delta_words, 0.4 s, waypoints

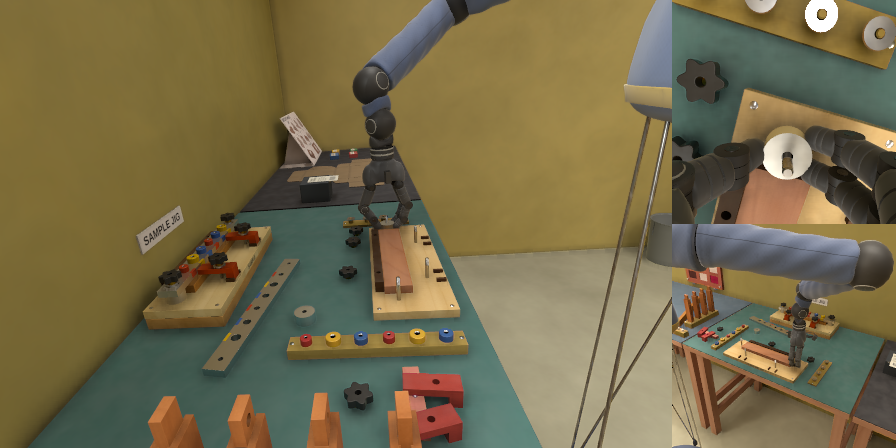R 103 378 964, 1 100 0, 99 -1 16, 29, tips 0 -26 176, 15 26 178, -15 25 177. Camera 426, -3 36 93, 100 9 0

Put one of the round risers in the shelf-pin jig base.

R left 1 down 7 tipaway 0 close 15t500511496i500490497m500492498
